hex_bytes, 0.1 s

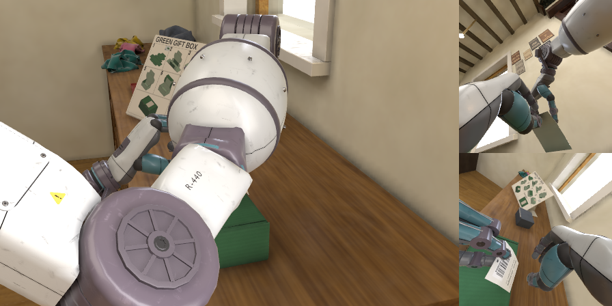R 43 342 877, 13 99 5, 3 -5 100, 36, tips 21 30 153, 30 86 154, 6 86 154. L -53 333 839, 93 20 30, -15 97 -19, 5, tips 21 -40 153, 24 -76 155, 8 -54 93. Base. Camera 535, 0 38 93, 100 1 0

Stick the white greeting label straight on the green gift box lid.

800800800800800800B1D80080080080080080080080080080B8397F480C78F7ADF60800800800800800800800800800800800800
